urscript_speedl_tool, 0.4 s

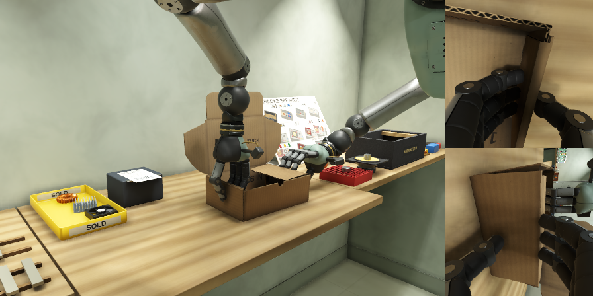R 204 262 952, -76 32 -56, -25 -95 -21, 41, tips 0 -27 145, 23 31 147, 0 32 148, -23 30 147. L 15 269 806, -5 100 -3, -75 -6 -66, 3, tips 0 17 145, 23 -2 143, 0 -4 144, -23 -6 145. Base. Camera 321, 0 19 98, 100 0 0

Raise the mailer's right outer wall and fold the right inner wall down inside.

speedl(in_tool([0.000, 0.024, -0.014, 0.76, 0.01, 0.01]), a=5) # right
rq_move(220) # right
set_thumb([0.000, 0.000, 0.000]) # right
set_index([0.000, -0.008, -0.001]) # right
set_middle([0.000, -0.011, -0.004]) # right
set_ring([0.000, -0.005, -0.001]) # right
speedl(in_tool([0.000, 0.000, 0.000, 0.00, 0.00, 0.00]), a=5) # left
rq_move(255) # left
set_thumb([0.000, 0.000, 0.000]) # left
set_index([0.000, 0.000, 0.000]) # left
set_middle([0.000, 0.000, 0.000]) # left
set_ring([0.000, 0.000, 0.000]) # left
set_base([0.000, 0.000, 0.000])
